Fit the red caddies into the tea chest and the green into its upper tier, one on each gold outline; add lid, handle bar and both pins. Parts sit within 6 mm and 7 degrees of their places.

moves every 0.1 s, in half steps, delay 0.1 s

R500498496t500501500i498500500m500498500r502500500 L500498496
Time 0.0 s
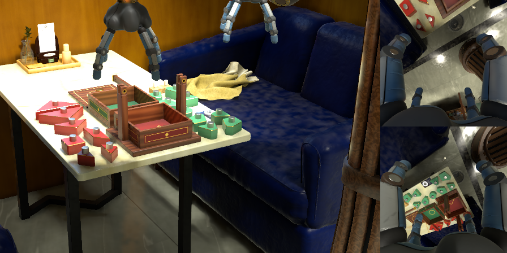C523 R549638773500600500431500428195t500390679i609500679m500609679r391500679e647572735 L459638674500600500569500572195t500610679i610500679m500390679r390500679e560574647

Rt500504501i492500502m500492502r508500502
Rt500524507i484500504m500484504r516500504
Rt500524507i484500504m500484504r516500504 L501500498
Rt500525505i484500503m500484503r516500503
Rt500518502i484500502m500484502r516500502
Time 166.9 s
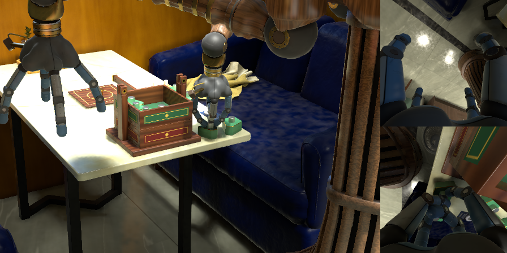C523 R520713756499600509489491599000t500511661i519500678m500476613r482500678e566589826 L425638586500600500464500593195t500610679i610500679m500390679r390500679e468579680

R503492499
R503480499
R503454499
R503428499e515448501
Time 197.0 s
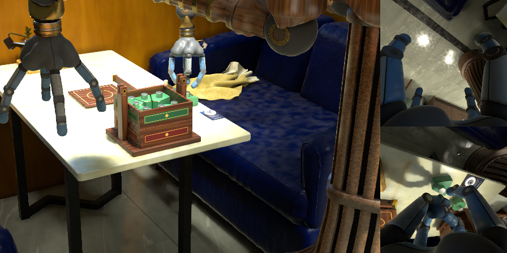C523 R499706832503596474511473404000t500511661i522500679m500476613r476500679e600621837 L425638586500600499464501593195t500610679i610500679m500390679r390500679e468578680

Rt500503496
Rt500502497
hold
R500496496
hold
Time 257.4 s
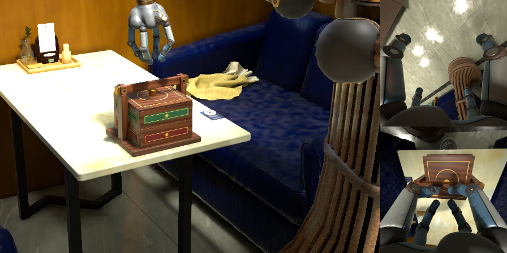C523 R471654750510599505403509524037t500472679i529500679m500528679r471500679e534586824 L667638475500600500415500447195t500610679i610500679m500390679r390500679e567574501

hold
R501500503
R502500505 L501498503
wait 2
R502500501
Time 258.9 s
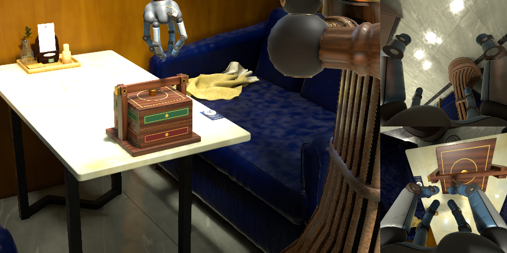C523 R483654769511599504407509537037t500472679i529500679m500528679r471500679e552586832 L640638469500600500409500459195t500610679i610500679m500390679r390500679e548574507

B501500438
B500500433
B500499428
B500499424
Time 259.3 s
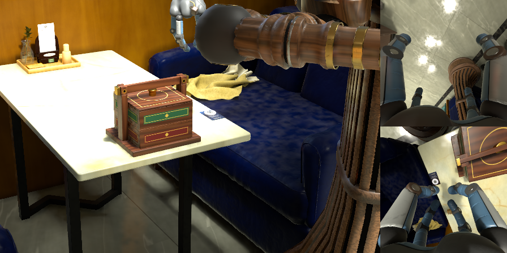C523 R506654792511599501417509555037t500472679i529500679m500528679r471500679e585586840 L600638468500600500402500478195t500610679i610500679m500390679r390500679e518574522

B500500422
B500500421
B501500421
B501500422
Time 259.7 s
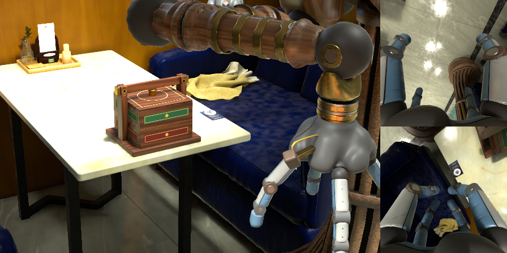C523 R544654816511599498435509575037t500472679i529500679m500528679r471500679e638586840 L546638478500600500400500505195t500610679i610500679m500390679r390500679e478574556

B500499423
B500499426
B500500430
B500500434
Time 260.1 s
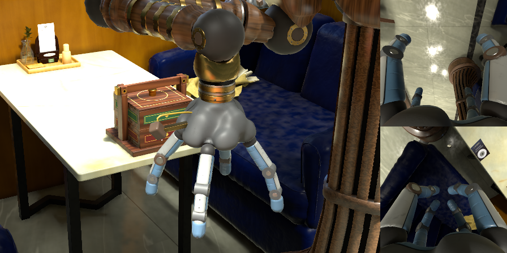C523 R580654828510599495454509588037t500472679i529500679m500528679r471500679e677586829 L504637498500600500404501528195t500610679i610500679m500390679r390500679e456574589

B500499440
B500499446
B500500453
B501500461
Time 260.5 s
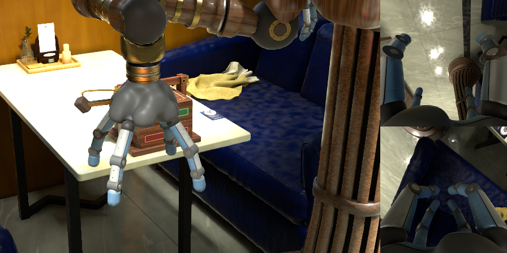C523 R605654831509599494468509594037t500472679i529500679m500528679r471500679e698586819 L479638517500600500410501543195t500610679i610500679m500390679r390500679e447574611

B501500470
B500500478
B500500486
hold
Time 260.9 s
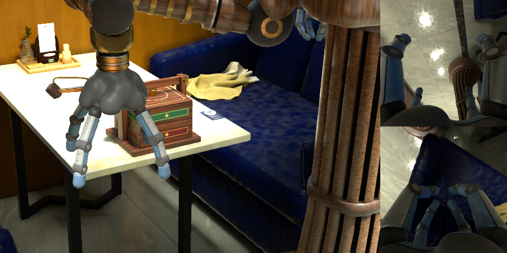C523 R619654831509599493477509597037t500472679i529500679m500528679r471500679e714586809 L466638529500600499414501551195t500610679i610500679m500390679r390500679e442574630

hold
hold
hold
Rt500499500i499500500m500499500r502500500
Ri496500500m500493500r504500500
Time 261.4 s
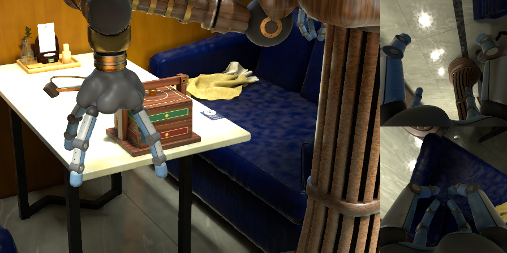C523 R619654831509599493477509597037t500472679i529500679m500528679r471500679e714586809 L466638529500600500414500551195t500610679i610500679m500390679r390500679e442574630

Rt500499500m500486493
Rm500486493
Rm500486492
Rm500487492
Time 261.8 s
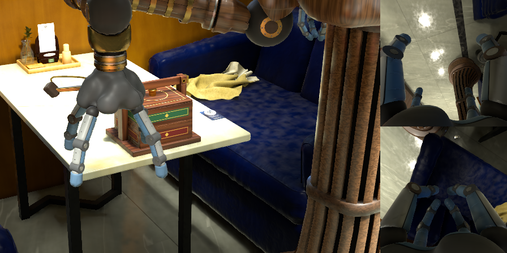C523 R619654831509599493477509597023t500470679i525500679m500513672r475500679e714586809 L466638529500600500414500551195t500610679i610500679m500390679r390500679e442574630

Rm500487491
Rm500488491
Rm500488490
Rm500489490
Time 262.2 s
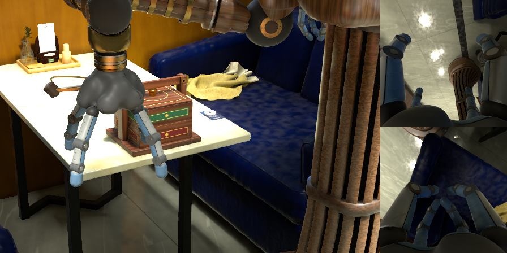C523 R619654831509599493477509597009t500471679i525500678m500499662r475500679e714586809 L466638529500600500414500551195t500610679i610500679m500390679r390500679e442574630

Rm500490489
Rm500490489
Rm500491489
Rm500491488
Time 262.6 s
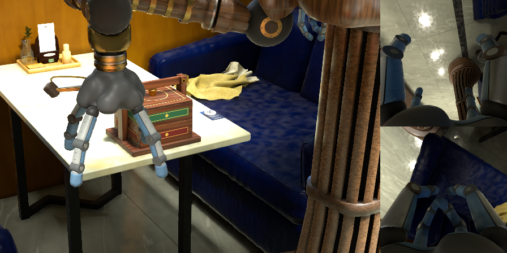C523 R619654831509599493477509597000t500471679i525500678m500485647r475500679e714586809 L466638529500600500414500551195t500610679i610500679m500390679r390500679e442574630

R493500501500502500500m500492488
R480500504497508501500m500492488
R452500512494518499500m500493488
R420500518489528499500m500495490
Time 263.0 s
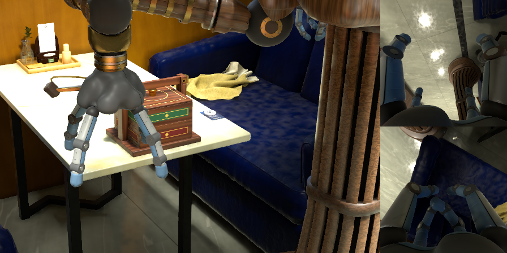C523 R616654831508599491481510598000t500471679i525500678m500476634r475500679e712586810 L466638529500600500414500551195t500610679i610500679m500390679r390500679e442574630

R394500525487536500500m500498492e404502559
R381500528486540502500m500499494e396502556
R379498527487542505500m500500495
R379498527487544505500m500500495
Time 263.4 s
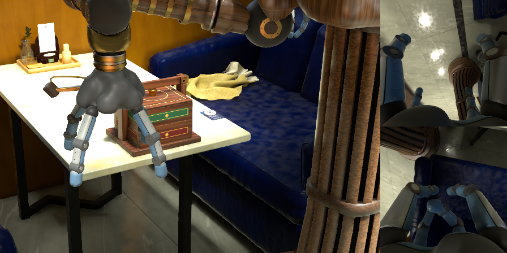C523 R591655837504598479509521597000t500471679i525500678m500473624r475500679e691587823 L466638529500600500414501551195t500610679i610500679m500390679r390500679e442574630

R379500527488544507500m500500495
R379500527489544508500m500501495e413520526
R381500528488544510500m500501495e416514521
R380500526488544512500m500501495
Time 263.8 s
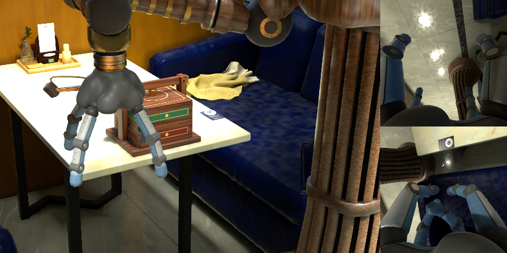C523 R562654843492595469540532586000t500471679i525500678m500473618r475500679e670591831 L466638529500600500414500551195t500610679i610500679m500390679r390500679e442574629

R382500526489544513500
R381502528491544513500
R382518526493544514500m500500499e432526507
R380538526495544515500e437532502
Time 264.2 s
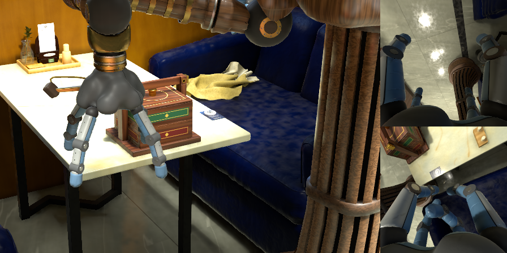C523 R531656850471590466565544561000t500471679i525500678m500474614r475500679e648597834 L466638529500600500414500551195t500610679i610500679m500390679r390500679e442574629

R380566526495544515500e436558498
R383594525496544518500e440570495
R383610525497544519500
R383618525498544517500
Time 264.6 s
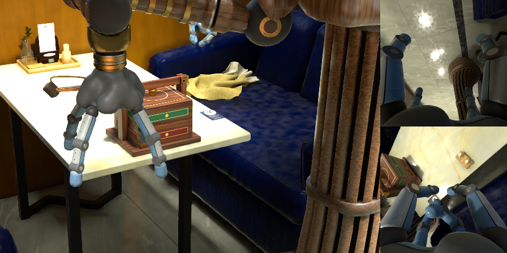C523 R503676856452584474576554535000t500471679i525500678m500474613r475500679e632611833 L466638529500600500414500551195t500610679i610500679m500390679r390500679e442574629

R379616523500544518500e423580475
R382616522502544519500e421572470
R395604519503542517500e424566465
R413586517504536515500e428554464
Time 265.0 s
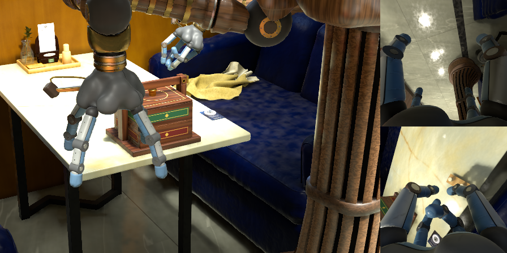C523 R475701861438578489577563509000t500471679i525500678m500474613r475500679e613627826 L466638529500600500414500551195t500610679i610500679m500390679r390500679e442574629

R445554511505524512500
R475526505505512507500
R493508505
R501500503504502502500
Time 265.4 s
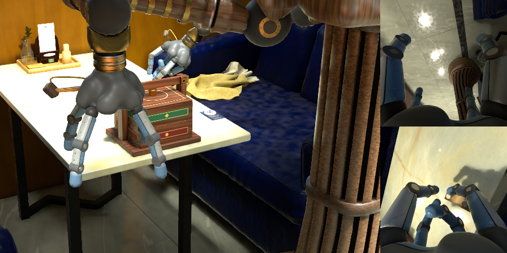C523 R467709863434575497575566501000t500471679i525500678m500474613r475500679e607631823 L466638529500600500414500551195t500610679i610500679m500390679r390500679e442574629

hold
hold
hold
hold
R504496500
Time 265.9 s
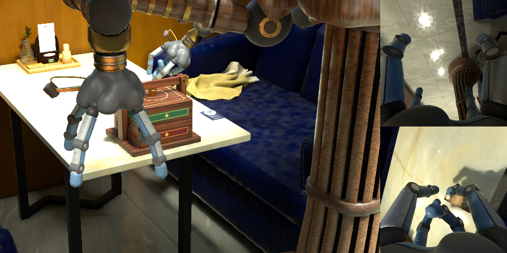C523 R467709864433574499574567502000t500471679i525500678m500474613r475500679e607632823 L466638529500600500414500551195t500610679i610500679m500390679r390500679e442574629

hold
hold
hold
R502504501
R504512502
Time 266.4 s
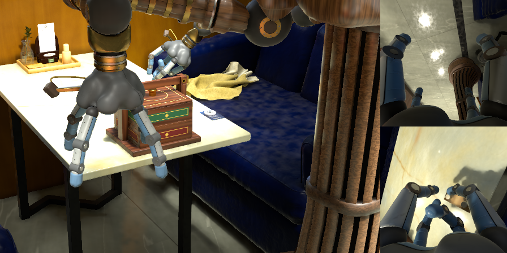C523 R467709864433574499574567502000t500471679i525500678m500474613r475500679e607631823 L466638529500600500414500551195t500610679i610500679m500390679r390500679e442574629

R504524500
R504532500
R503528499
R502516501
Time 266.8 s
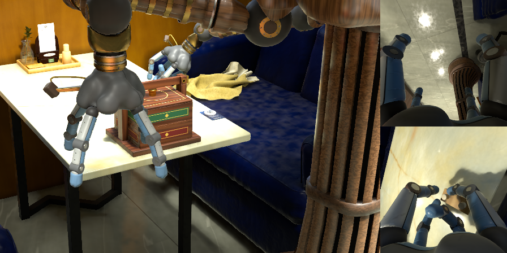C523 R467716864433574498574567502000t500471679i525500678m500474613r475500679e605636821 L466638529500600500414500551195t500610679i610500679m500390679r390500679e442574629

hold
hold
R504498500
hold
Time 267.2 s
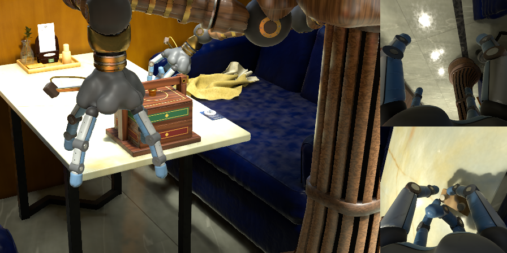C523 R467717864433574499574567502000t500471679i525500678m500474613r475500679e605636820 L466638529500600500414500551195t500610679i610500679m500390679r390500679e442574629

Ri493500500r507500500
Ri489500495r512500495
Ri487500494r513500494
Ri487500493r514500492
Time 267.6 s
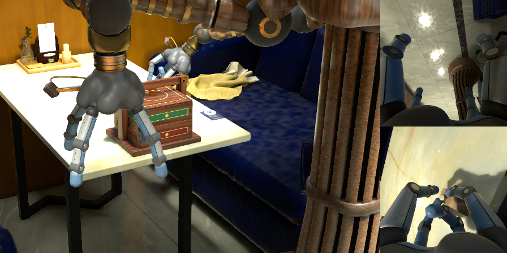C523 R467717864433574499574567502000t500471679i517500676m500474613r483500677e605637820 L466638529500600500414500551195t500610679i610500679m500390679r390500679e442574629

Ri489500494r513500493
Ri488500493r513499492
hold
hold
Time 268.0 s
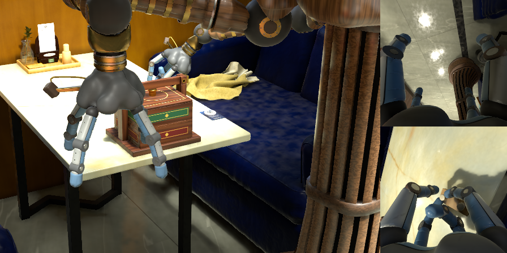C523 R467717864433574499574567502000t500471679i515500675m500474613r485500675e605637820 L466638529500600500414500551195t500610679i610500679m500390679r390500679e442574629

hold
Rr512500493
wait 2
R503492499
R503486499
R503476499
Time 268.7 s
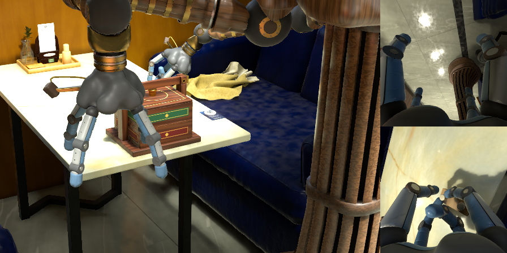C523 R467716864433574499574567502000t500471679i515500675m500474613r485500675e605636821 L466638529500600500414500551195t500610679i610500679m500390679r390500679e442574629

R504470497
R503470490499496497500e493478505
R500470478499490493500
R494448448501478485500
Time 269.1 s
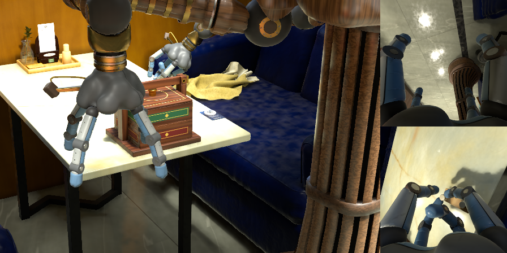C523 R467710863435576497575565503000t500471679i515500675m500474613r485500675e606631823 L466638529500600500414500551195t500610679i610500679m500390679r390500679e442574629

R491420420503464475500
R488394394508454466500e432404493
R485380377512448461500e410388480
R484374369518444460500e394390461
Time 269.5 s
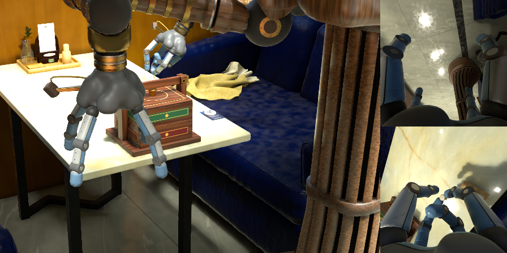C523 R465692843454587485583548529000t500471679i515500675m500474613r485500675e595611823 L466638529500600500414500551195t500610679i610500679m500390679r390500679e442574629

R485378368520444461500e389396445
R486392366522444464500e391410432
R487410364526444466500e397422420
R488442362531444469500e399438412
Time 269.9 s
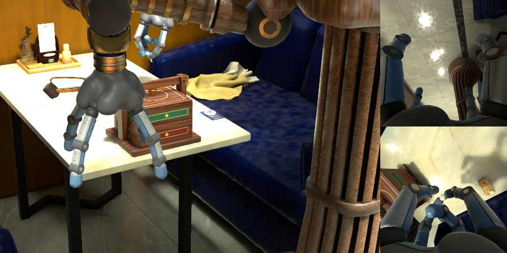C523 R462668814486598488571518568000t500470679i515500675m500474613r485500675e575590811 L466638529500600500414500551195t500610679i610500679m500390679r390500679e442574629

R489470361534444472500e405458408
R491488361536444478500e416466409
R491498361538444483500e425474409
R493498360540444486500e433472406
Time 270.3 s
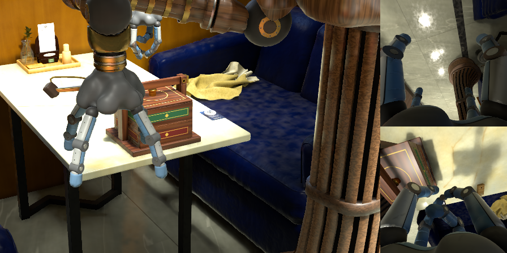C523 R460663788504599510541490590000t500470679i515500675m500474613r485500675e561583798 L466638529500600500414500551195t500610679i610500679m500390679r390500679e442574629

R497498362542446492500e436470404
R499500363542446496500
R499502363540446500500
R500504364539446506500e457484407
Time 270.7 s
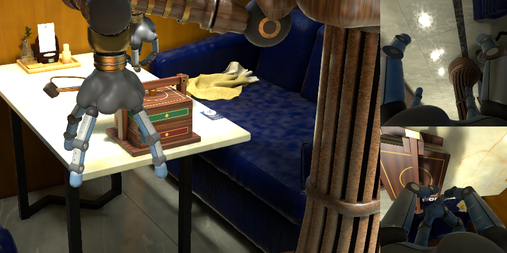C523 R458663758499591542500458591000t500470679i515500675m500474613r485500675e548576778 L466638529500600500414500551195t500610679i610500679m500390679r390500679e442574630

R502506369539446511500e462482405
R504520384534452512500e467498414
R503532403528460512500e472512426
R502534436516474508500e479518447
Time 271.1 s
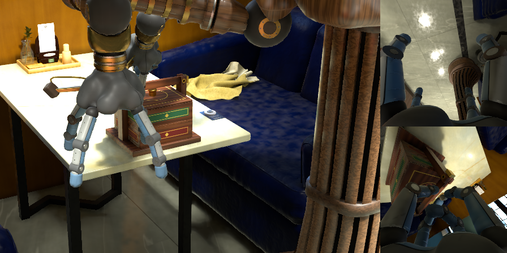C523 R456665730473574562471433568000t500470679i515500675m500474613r485500675e540572759 L466638529500600500414500551195t500610679i610500679m500390679r390500679e442574630

R503528468506486505500
R503514490
hold
R504498500500500500500
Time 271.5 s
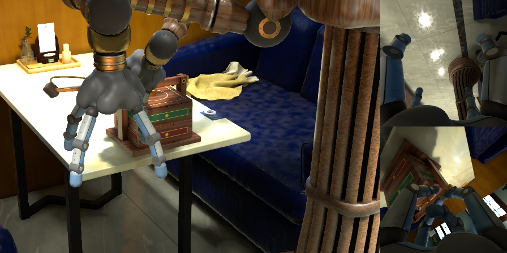C523 R456671721461567563465426557000t500470679i515500675m500474613r485500675e537575752 L466638529500600500414500551195t500610679i610500679m500390679r390500679e442574630

hold
R503500499
R502510505500498500500
R500520509
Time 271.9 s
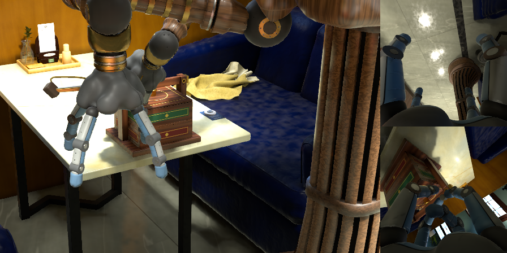C523 R456671721461567563465426557000t500470679i515500675m500474613r485500675e537576752 L466638529500600500414500551195t500610679i610500679m500390679r390500679e442574630

R499524511500498500500
R497524510
R496518509
R496508507
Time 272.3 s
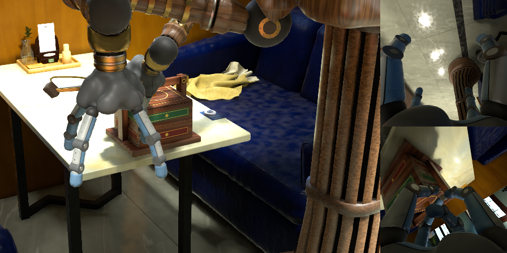C523 R455676723461567563464426557000t500470679i515500675m500474613r485500675e537579753 L466638529500600500414500551195t500610679i610500679m500390679r390500679e442574630

R500500504
hold
hold
hold
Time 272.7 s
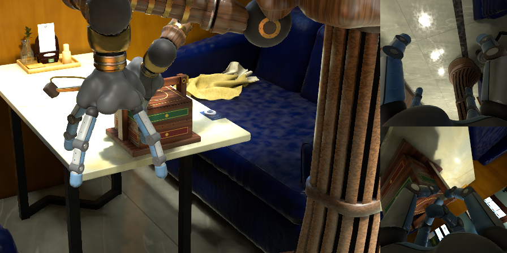C523 R454678724461567563464426557000t500470679i515500675m500474613r485500675e537580754 L466638529500600500414500551195t500610679i610500679m500390679r390500679e442574630

R501498503e496500489
R499498506502500501500
R498498508
R497498510
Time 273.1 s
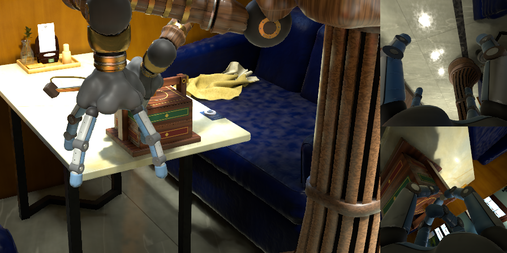C523 R453678725460567563464425556000t500470679i515500675m500474613r485500675e537579753 L466638529500600500414500551195t500610679i610500679m500390679r390500679e442574630

R497498510
R498498508
R496498507
R496498509
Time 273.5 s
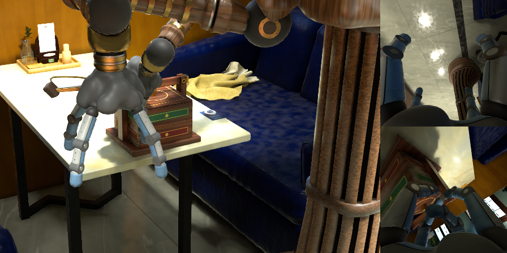C523 R452678727460567563464425556000t500470679i515500675m500474613r485500675e537579754 L466638529500600500414500551195t500610679i610500679m500390679r390500679e442574630

R497498510499500502500
R497498510
R498498508
R498498508
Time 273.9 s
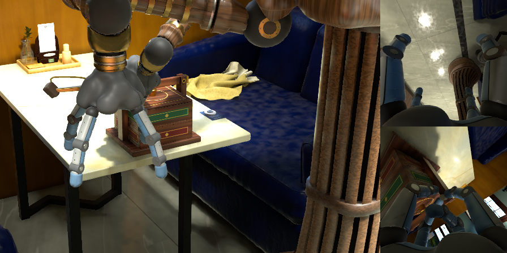C523 R451678730460567563465425556000t500470679i515500675m500474613r485500675e538580756 L466638529500600500414500551195t500610679i610500679m500390679r390500679e442574630

R498498508
hold
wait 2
Ri506500500r494500500
hold
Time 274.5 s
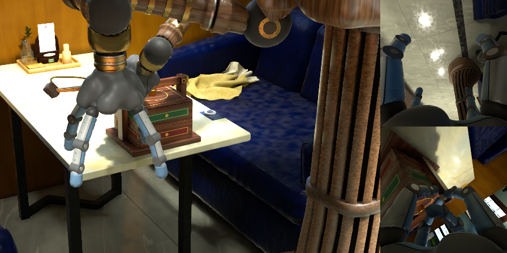C523 R450678730460567563465425556000t500470679i515499675m500474613r485499675e538580756 L466638529500600500414500551195t500610679i610500679m500390679r390500679e442574630

R502498501i507500500r493500500
Ri507500500r493500500
Ri507501502r493500502
Ri503501503r496500503
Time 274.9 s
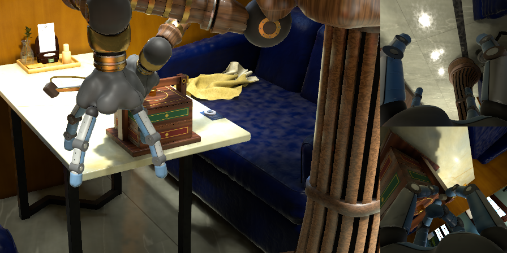C523 R450678731460567563465425556000t500470679i523499675m500474613r477499675e538580756 L466638529500600500414500551195t500610679i610500679m500390679r390500679e442574630

Ri499501502r500501502
Ri498500502r501501502
Ri499500501
Ri500500501r500500501
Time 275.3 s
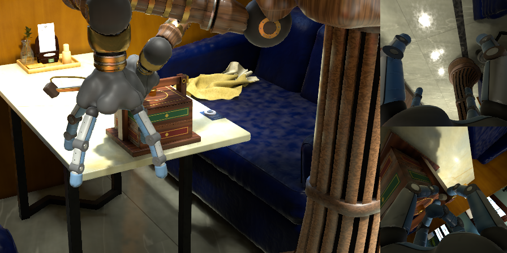C523 R450678730460567563465425556000t500470679i525500678m500474613r475500678e538580756 L466638529500600500414500551195t500610679i610500679m500390679r390500679e442574630

hold
hold
R506496496
R510492489e497494487
R512484484
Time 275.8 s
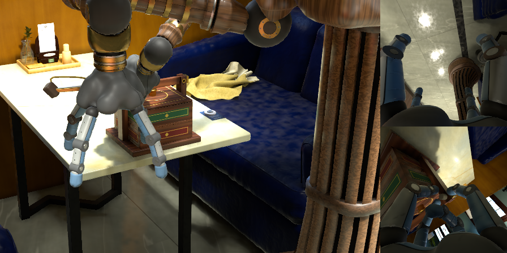C523 R451677730460567563465425556000t500470679i525500679m500474613r475500679e538580756 L466638529500600500414500551195t500610679i610500679m500390679r390500679e442574630

R514478480
R511478487
R505474498500502500500
R503452517496508496500e507476508
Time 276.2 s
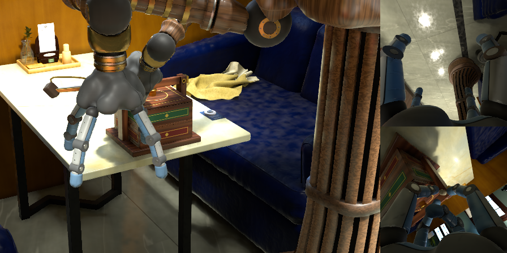C523 R453672727460567563465425557000t500470679i525500679m500474613r475500679e538576755 L466638529500600500414500551195t500610679i610500679m500390679r390500679e442574630

R506430537490516493500e517462524
R510426570480530490500e525468548
R513440600470542488500e529484563
R513462622465550489500e531504573
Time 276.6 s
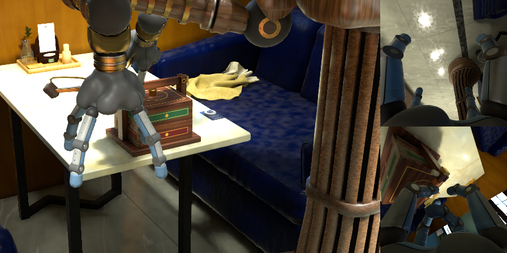C523 R455658741478578559474437573000t500470679i525500679m500474613r475500679e544568766 L466638529500600500414500551195t500610679i610500679m500390679r390500679e442574630

R515484632462554490500e533520577
R518494636461554494500e535528578
R518494634459554497500e540532578
R521496633461554503500e545530576
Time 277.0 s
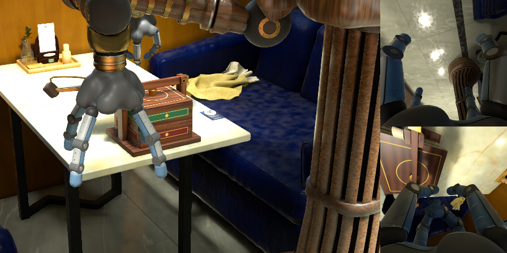C523 R459657770503593536507464593000t500470679i525500679m500474613r475500679e553573785 L466638529500600500414500551195t500610679i610500679m500390679r390500679e442574630

R523496634461552507500
R526498633462552513500
R526500633463554515500e562536573
R526512633465554521500e569538572
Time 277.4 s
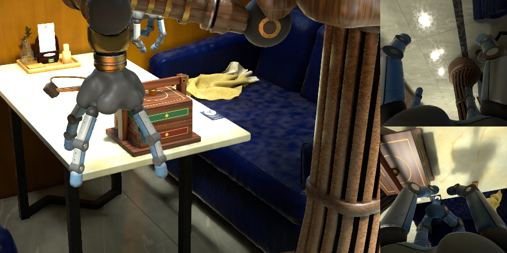C523 R464657795504600509542490590000t500470679i525500679m500474613r475500679e563578799 L466638529500600500414500551195t500610679i610500679m500390679r390500679e442574629

R528528632468554524500e571552573
R529558630471552528500e583572572
R530588629471552531500e588588566
R533608628475554532500e592598557
